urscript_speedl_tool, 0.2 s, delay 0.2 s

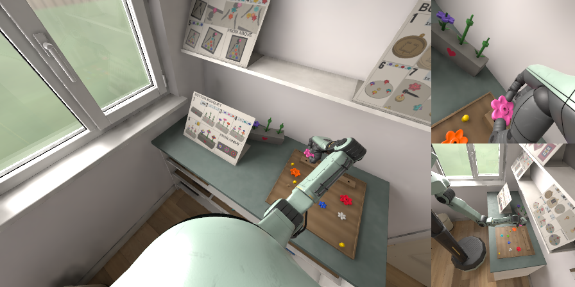R 490 667 485, 2 100 7, 22 -7 97, 22, tips 23 28 128, 23 84 130, 8 54 76, -13 51 68. Base. Camera 1618, 0 77 64, 100 0 0

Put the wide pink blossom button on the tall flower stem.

speedl(in_tool([0.168, 0.168, -0.063, -0.14, 0.00, 0.04]), a=5)
rq_move(240)
set_thumb([0.000, 0.000, 0.000])
set_index([0.000, 0.000, 0.000])
set_middle([0.000, 0.000, 0.000])
set_ring([0.000, 0.000, 0.000])
set_base([0.000, 0.000, 0.00])
